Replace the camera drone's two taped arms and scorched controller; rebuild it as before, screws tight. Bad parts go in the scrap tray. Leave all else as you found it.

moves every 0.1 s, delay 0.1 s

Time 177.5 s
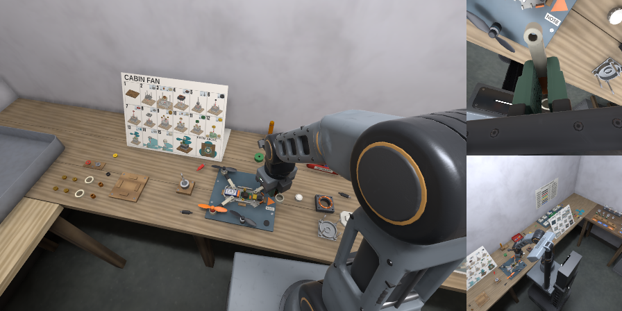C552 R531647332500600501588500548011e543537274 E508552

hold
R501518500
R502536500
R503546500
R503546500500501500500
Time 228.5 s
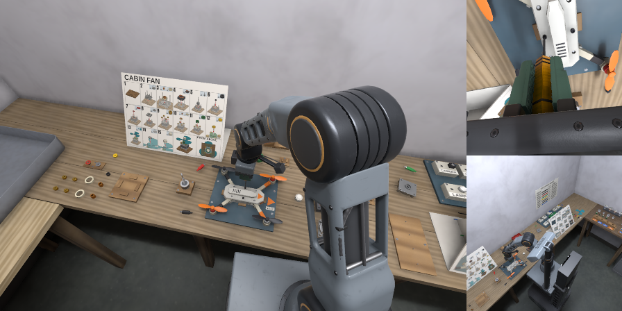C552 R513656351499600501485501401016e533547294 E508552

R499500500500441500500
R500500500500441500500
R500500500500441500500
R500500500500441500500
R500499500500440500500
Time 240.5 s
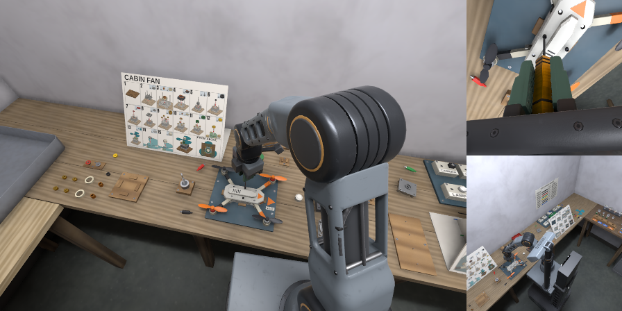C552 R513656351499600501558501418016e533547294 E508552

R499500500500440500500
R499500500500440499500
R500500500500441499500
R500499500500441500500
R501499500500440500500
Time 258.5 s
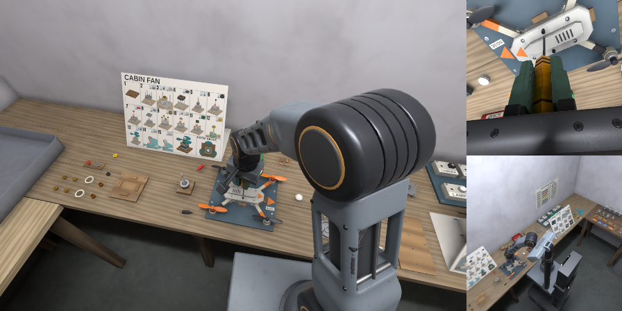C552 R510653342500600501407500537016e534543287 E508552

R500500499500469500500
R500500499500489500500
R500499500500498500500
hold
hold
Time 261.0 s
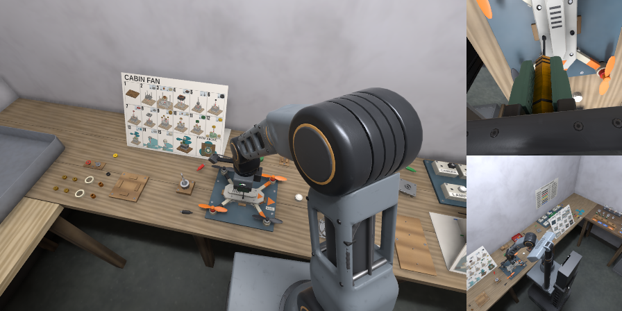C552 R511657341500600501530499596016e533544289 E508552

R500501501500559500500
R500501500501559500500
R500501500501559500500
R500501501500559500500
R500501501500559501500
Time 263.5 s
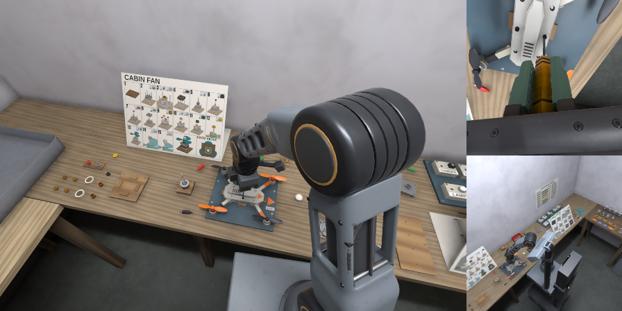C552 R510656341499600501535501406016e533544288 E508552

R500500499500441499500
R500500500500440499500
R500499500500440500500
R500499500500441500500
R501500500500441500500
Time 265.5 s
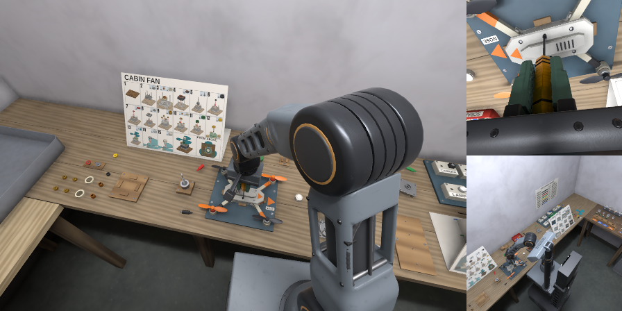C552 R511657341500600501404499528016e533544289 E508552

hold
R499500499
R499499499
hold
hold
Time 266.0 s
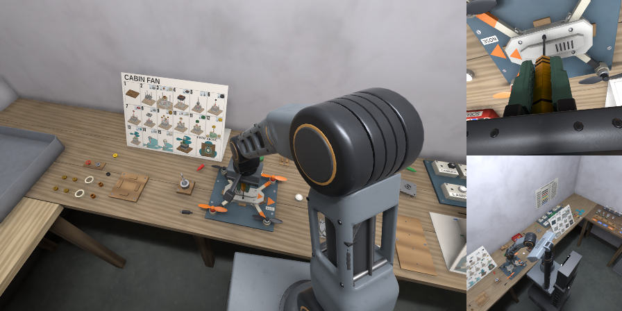C552 R510657341500600501404500528016e533544289 E508552

R500501500
R500503500
hold
hold
hold
R500501500500522501500
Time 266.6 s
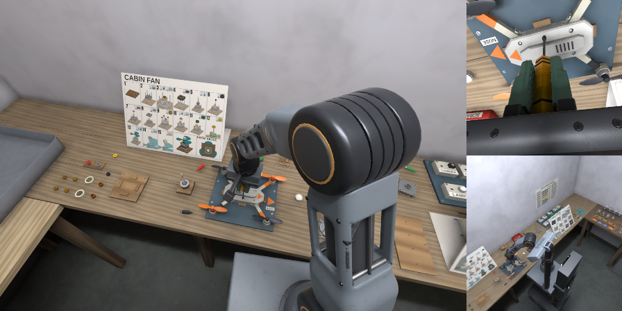C552 R510657341500600501404499528016e532545289 E508552

R501501500500546501500
R500501500500555500500
R500501500500556500500
R500501500500556500500
R500501500500556500500
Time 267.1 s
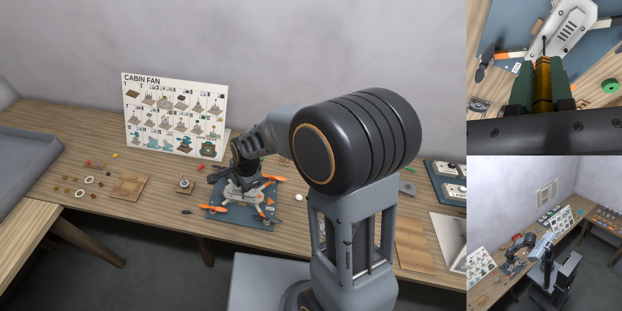C552 R511657341499600501458499591016e533545289 E508552

R500501500500555500500
R500501500500555500500
R500501500500556500500
R500501500500556500500
R500501500500556500500
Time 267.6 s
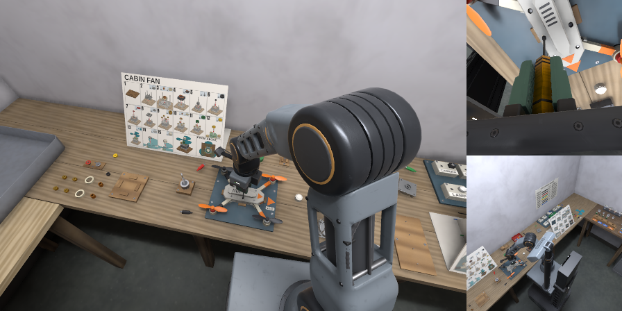C552 R510657341500600501557499582016e532545289 E508552

R500501500500556501500
R500501500500555501500
R499501500500555500500
R499501501500556500500
R500501501500556500500
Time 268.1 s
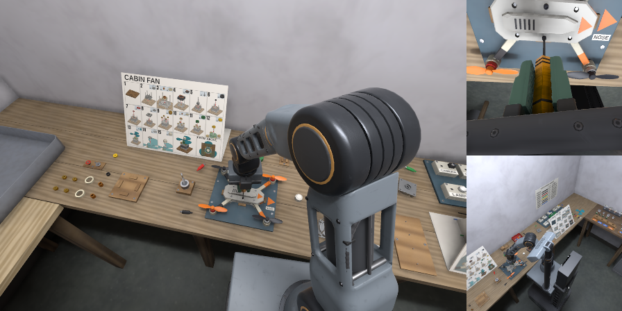C552 R510657341500600501600500493016e532545289 E508552

R500501500500555501500
R500501500500556500500
R500501500500556500500
R500501500500556500500
R500501500500556500500
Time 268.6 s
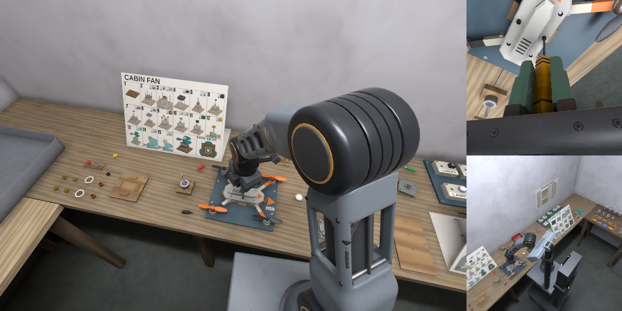C552 R510657341500600501545501411016e532545289 E508552

R500501500500555500500
R500501500500555500500
R500501500500556500500
R500501500500556500500
R500500500500551500500
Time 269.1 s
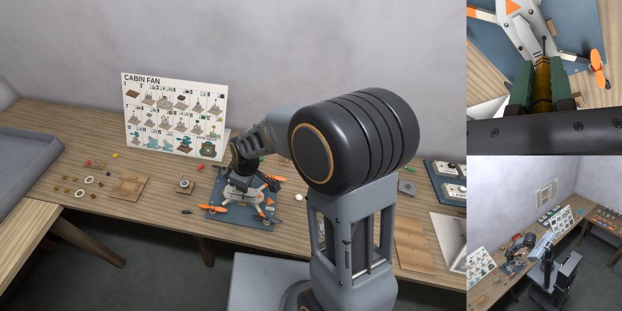C552 R510657341500600501446500416016e532545289 E508552

R500498500500528500500
R500496500500500500500
R500496500500471500500
R500498500500450500500
R500500500500442500500
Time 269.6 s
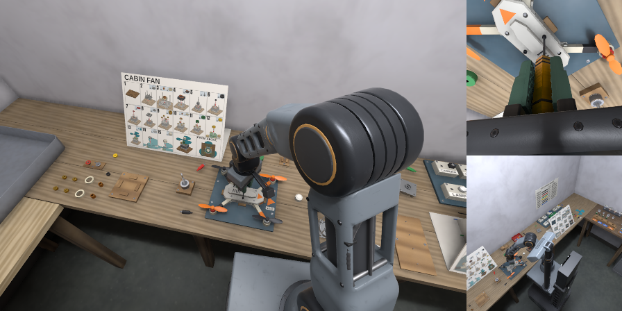C552 R510656341500600501440500420016e533544289 E508552

R500500500500441500500
R500500500500441500500
R500500500500441500500
R500500500500441500500
R500500500500441500500
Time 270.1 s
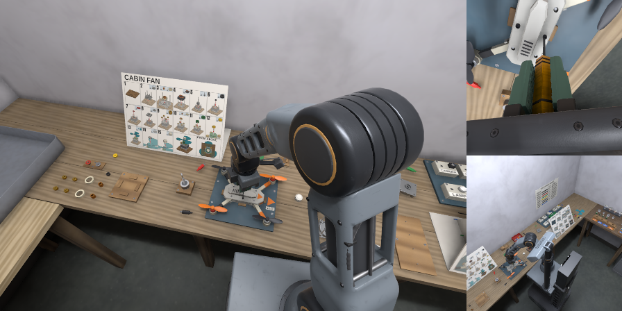C552 R510657341500600501545501411016e533544288 E508552

R501499500500441500500
R501499500500441500500
R500500500500440500500
R500500500500440499500
R500500500500441499500
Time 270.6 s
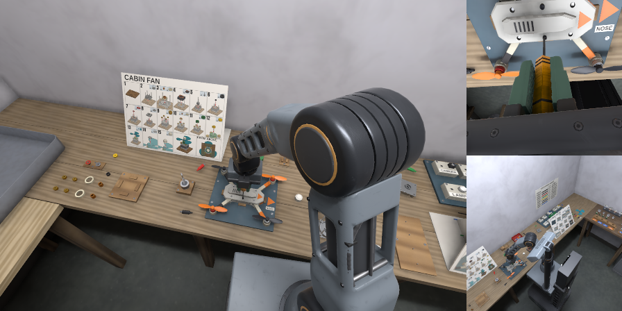C552 R510656341499600501600501500016e533544288 E508552

R500500500500441500500
R501500500500440500500
R501500500500440500500
R500500500500441500500
R500500500500441500500
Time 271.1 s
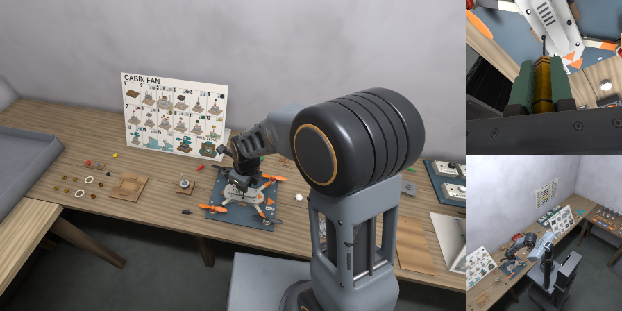C552 R510656341499600501545499589016e533544288 E508552

R500500500500440500500
R500499500500441500500
R500499500501441500500
R500500500501440500500
R500501500500440500500
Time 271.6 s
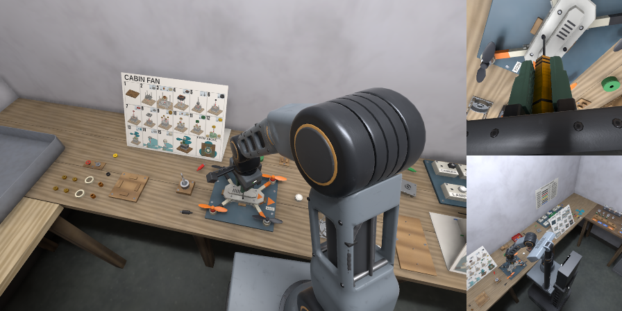C552 R510656341499600501440498580016e533544288 E508552

R500501500500445500500
R500502500500465500500
R501503500
hold
R500501500500500500500
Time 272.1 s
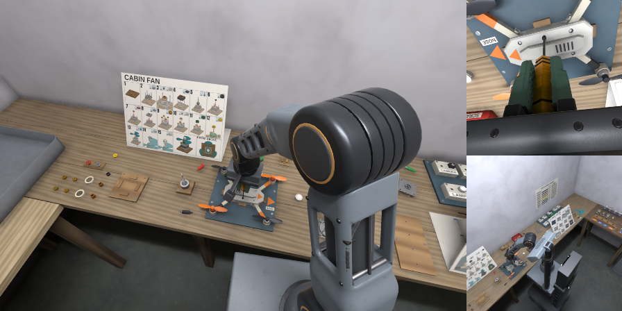C552 R511657341499600501404499528016e533545289 E508552

hold
hold
R500501500500523500500
R501501500500546500500
R501501500500555500500
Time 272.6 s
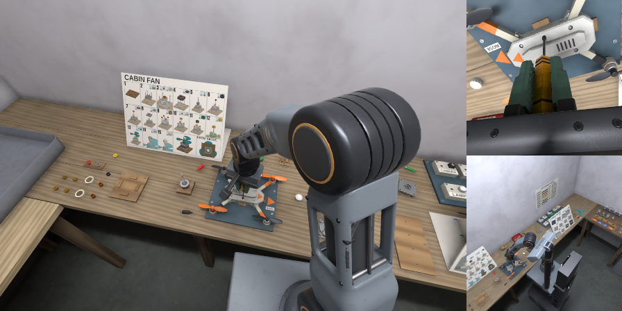C552 R510658341499600501413499549016e532545289 E508552

R500501500500556500500
R500501500500556500500
R500501500500556500500
R500501500500557500500
R500501500500557500500
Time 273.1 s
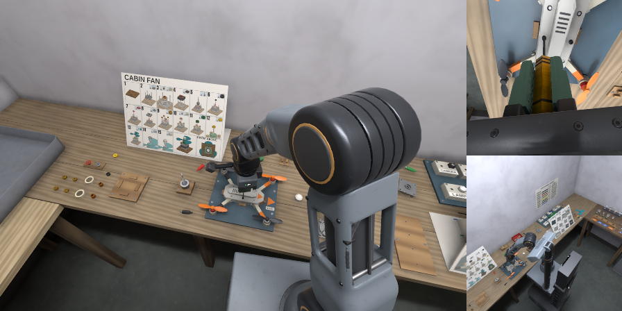C552 R511658341500600501497499600016e532545289 E508552

R500501500500556500500
R500501500500556500500
R500501501500556500500
R500501501500556500500
R500501500500556500500
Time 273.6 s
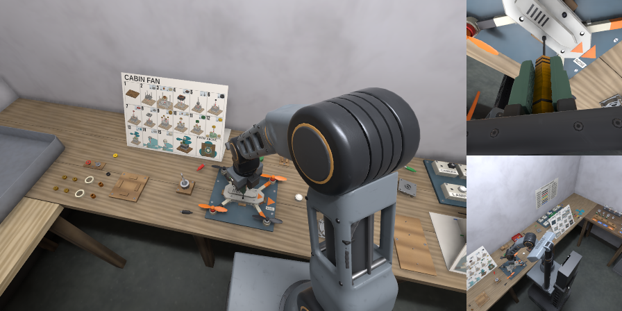C552 R510658341500600501585500553016e532545289 E508552

R500501500501556500500
R500501500501556500500
R500501501500556501500
R500501501500556501500
R500501501500556500500
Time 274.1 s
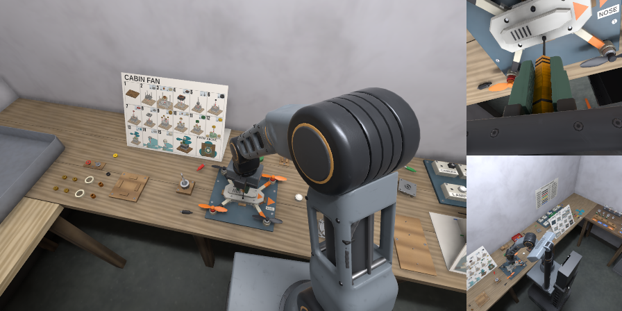C552 R510658341499600500589501454016e532545289 E508552

R500501501500556500500
R500501500500556500500
R500501500501556500500
R500501500501556500500
R500501501500556500500
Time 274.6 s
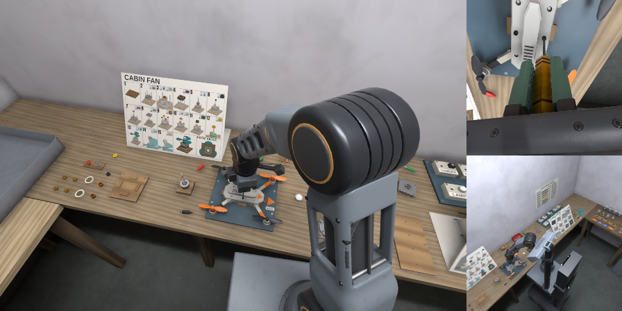C552 R510658341500600501505501400016e532545289 E508552

R500501501500556500500
R500501501500556500500
R500500500501551500500
R500498500500528500500
R500496500500500500500
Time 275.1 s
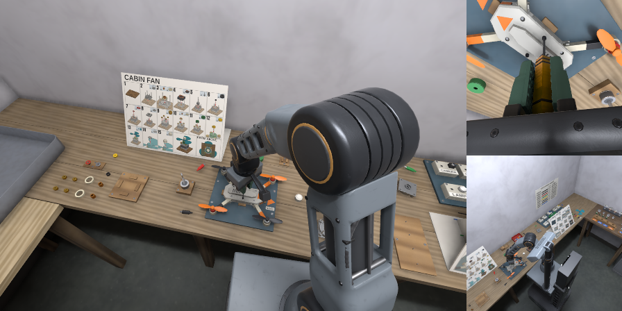C552 R510658341500600501421500439016e532545289 E508552

R500497500500471500500
R500499500500451500500
R500500500500442500500
R500499500500441500500
R500499500500441500500
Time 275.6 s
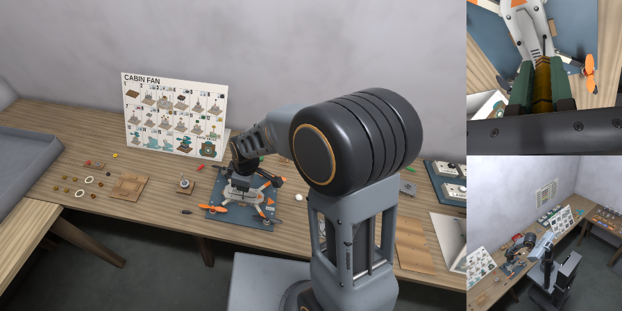C552 R510657341500600501480501402016e533544289 E508552

R500500500500441500500
R500500500500440500500
R500500500500440500500
R500500500500441500500
R500500500500441500500
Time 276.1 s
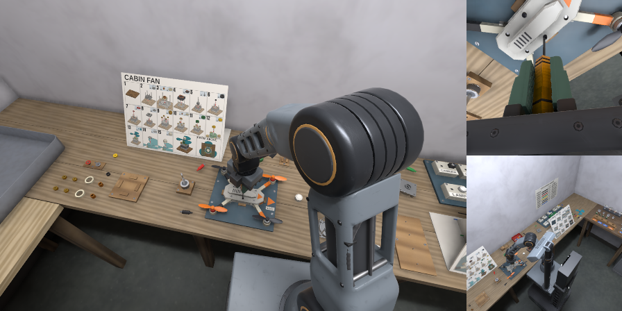C552 R510657341499600501579501438016e533544289 E508552

R501500500500441500500
R501500500500441499500
R501500500500441499500
R500500500500440500500
R501499500500440500500
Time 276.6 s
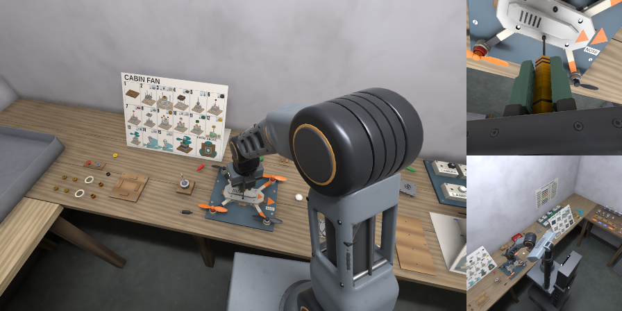C552 R510657341500600501591500542016e533544289 E508552

R501499500500441500500
R500500500500441500500
R500500500500440500500
R500500500500440500500
R500500500500441500500
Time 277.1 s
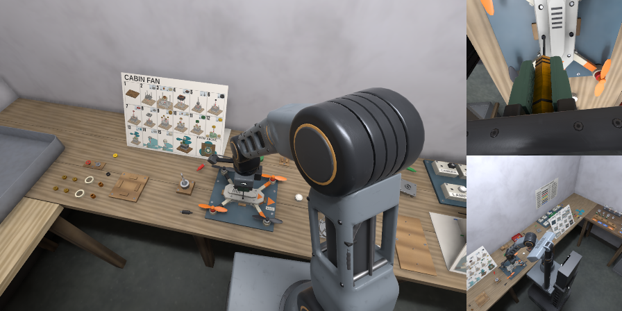C552 R511657341499600501502499600016e533544289 E508552

R500500500501441500500
R500500500501441500500
R500500500500440500500
R500501500500444500500
R501502500500465500500
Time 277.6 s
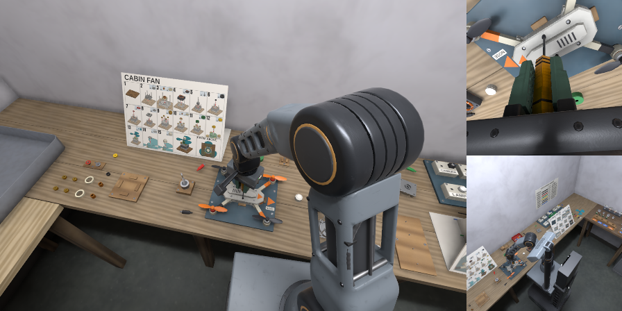C552 R510657341499600501412499547016e533544289 E508552

R501503500
R500503500500498500500
hold
hold
R500501500500523500500
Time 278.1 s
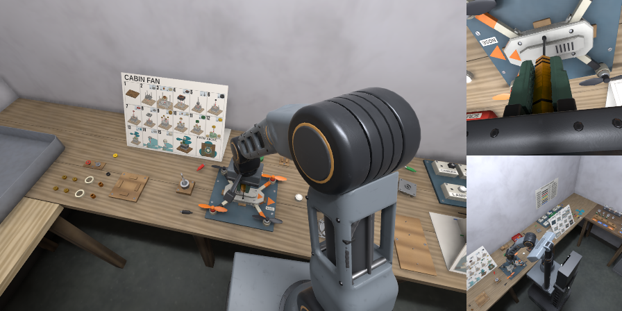C552 R511658341499600501404499528016e532545289 E508552

R500501500500547500500
R500501500500556500500
R500501500500556500500
R500501500500556500500
R500501500500557500500
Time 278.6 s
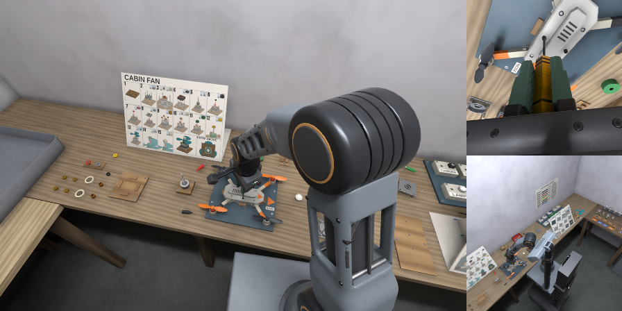C552 R511658341499600501457499590016e532545289 E508552

R500501500500557500500
R500501500500557500500
R500501501500557500500
R500501501500557500500
R500501500500556500500
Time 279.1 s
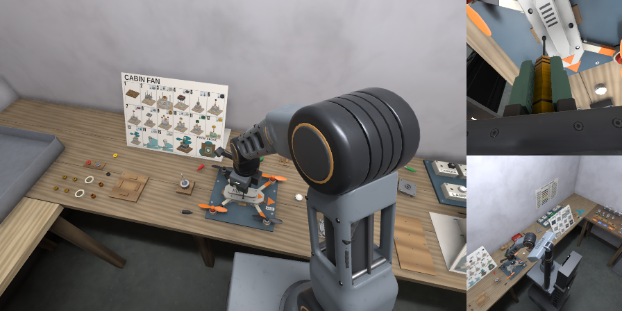C552 R511658341500600501556500583016e532545289 E508552

R500501500501556500500
R499501500501557500500
R499501501500557500500
R500501501500556501500
R500501501500557501500
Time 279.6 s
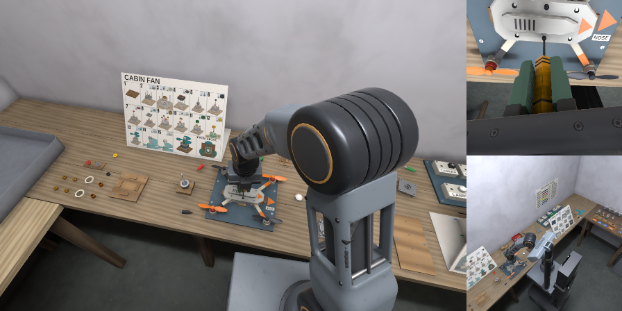C552 R510658341500600500600500494016e532545289 E508552

R500501501501557500500
R499501501500556500500
R499501501501556500500
R500501501501557500500
R500501501501557501500
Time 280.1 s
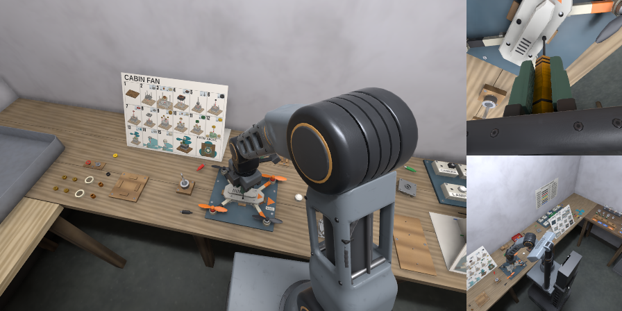C552 R510658341500600500545500411016e532545290 E508552

R500501501500556501500
R500501501500556500500
R500501500501557500500
R500501500501557500500
R500500501500552500500
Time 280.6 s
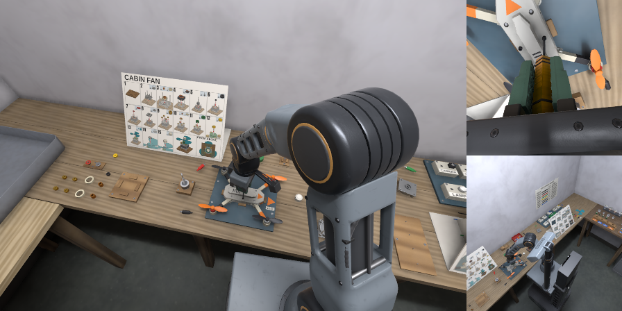C552 R510658341499600501446501416016e532545290 E508552

R500498501500528500500
R500496500500500500500
R500496500501473500500
R500498500501455500500
R500500500500448500500
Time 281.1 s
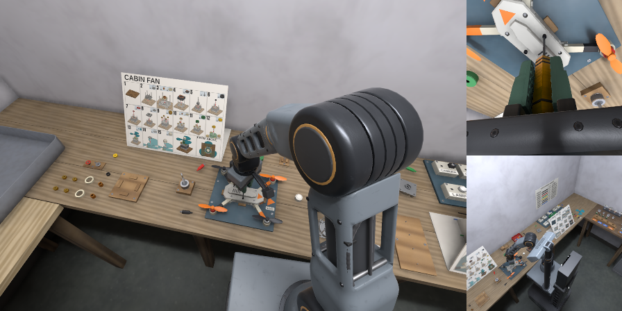C552 R510657341500600501439501421016e533544289 E508552

R500500500499446500500
R500500500500446500500
R500500500500446500500
R500500500500446500500
R500500500500446500500
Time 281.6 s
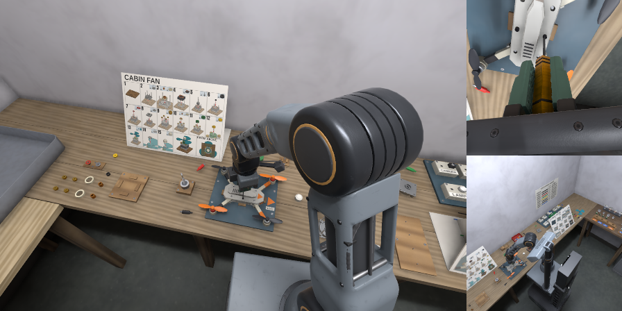C552 R510657341499600501534501406016e533544289 E508552

R500500500500447500500
R501500500500447500500
R501500500500446500500
R500500499500446500500
R500499499500446499500
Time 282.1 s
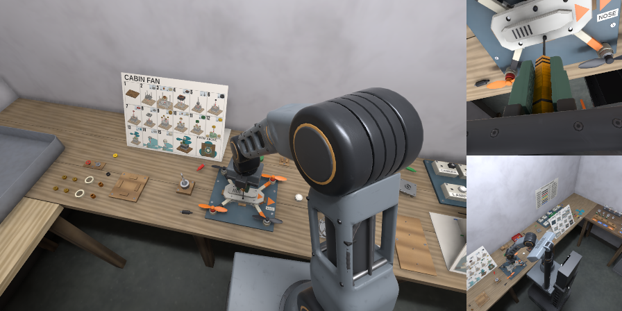C552 R510657341499600501597501477016e533544289 E508552

R500500500500446499500
R500500501500446500500
R501501500500450500500
R501502500500468500500
R500504500
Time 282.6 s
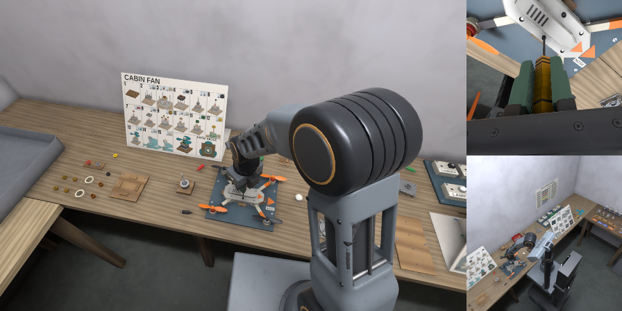C552 R511657341500600501575500566016e533544289 E508552

hold
R500502500501500500500
hold
hold
R500501501500522500500
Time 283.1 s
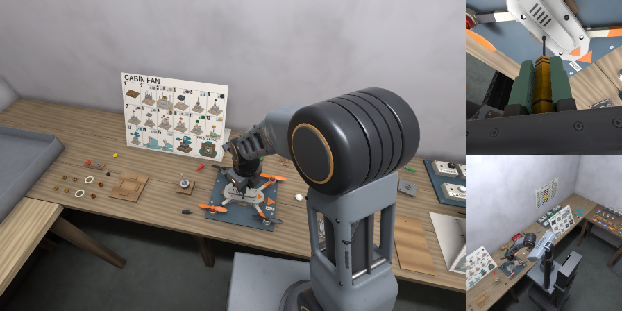C552 R510658341500600501572499569016e532545289 E508552

R500501501500544500500
R500501501500553500500
R500501501501554500500
R500501501501554500500
R500501501501554500500
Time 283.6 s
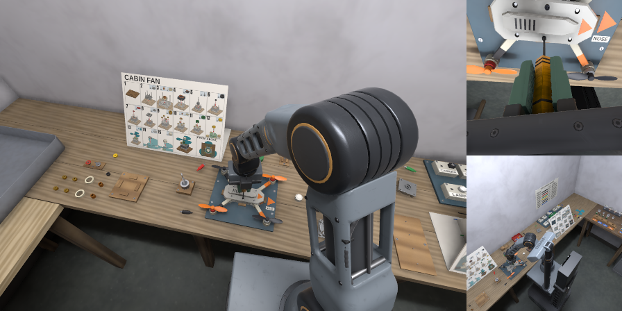C552 R510658341500600501600500496016e532545290 E508552

R500501501501554501500
R500501501501553501500
R500501501500554500500
R499501501500554500500
R500501501501554500500
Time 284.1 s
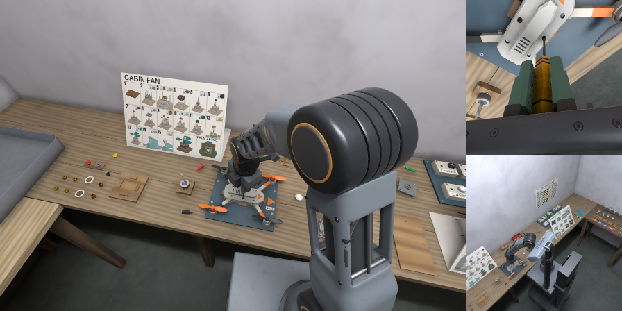C552 R510658341500600500552500415016e532545290 E508552

R500501501501554500500
R500501501501553500500
R500500501501549500500
R500498501
R500496501500500500500
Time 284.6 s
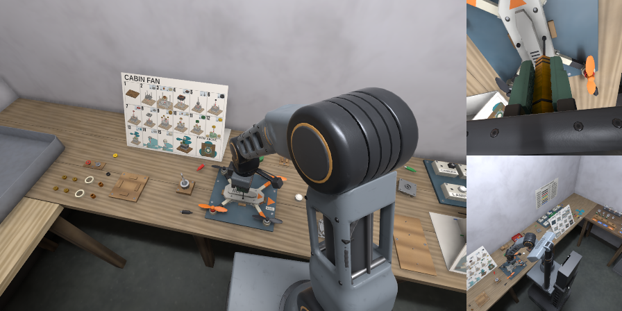C552 R510658341500600501464500407016e532545290 E508552

R500496500500474500500
R500498500500455500500
R500500500500447500500
R500500500500446500500
R500500499500447500500
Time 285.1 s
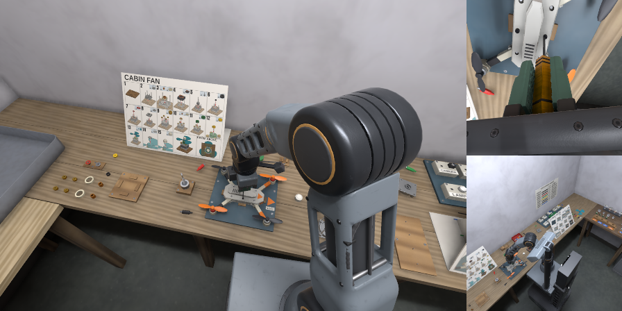C552 R510657341500600501529501404016e532544289 E508552

R500500499500446500500
R500500500500446500500
R500500500500446500500
R500500500500446500500
R500500500500446500500
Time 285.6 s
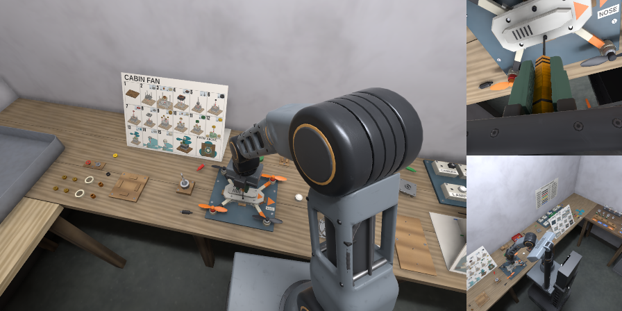C552 R510657341500600501596501473016e532544289 E508552

R501500500500446500500
R501500500500446500500
R500500500500446499500
R500500500500446499500
R501500500500447500500
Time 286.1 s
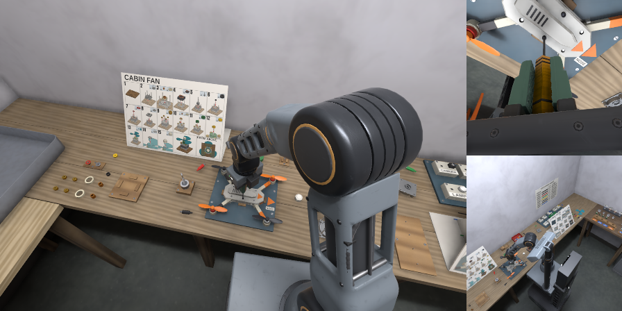C552 R510657341500600501574499567016e532544289 E508552

R501501500500450500500
R500502500500468500500
R500503500
R500502500
hold
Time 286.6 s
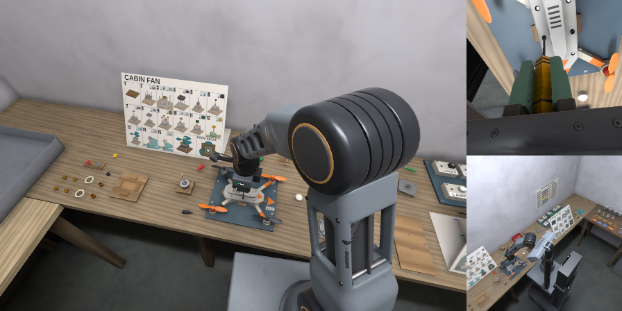C552 R511658341500600501526499597016e532545289 E508552

R500501501501500500500
hold
hold
R500501501500524500500
R500501501500548500500
R500501500501558500500
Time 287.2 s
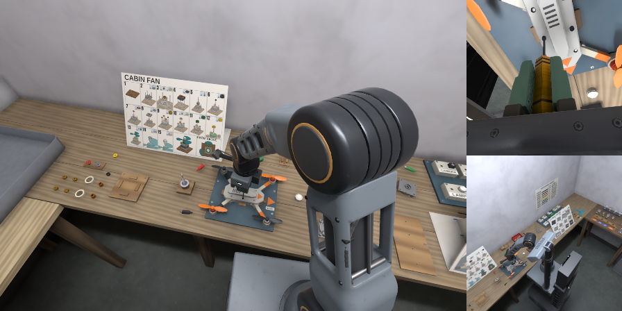C552 R510658341500600500547500588016e532545290 E508552

R500501500501559500500
R499501501501559500500
R499501501500559501500
R500501501501559501500
R500501501501559500500
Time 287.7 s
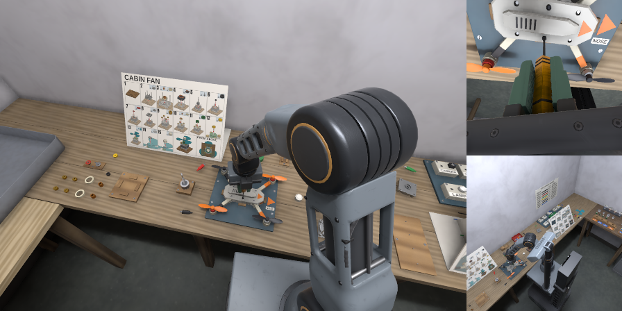C552 R510658341500600500600500500016e532545290 E508552

R500501501500559500500
R500501501500559500500
R500501501501560500500
R500501501501560500500
R501501501501559500500
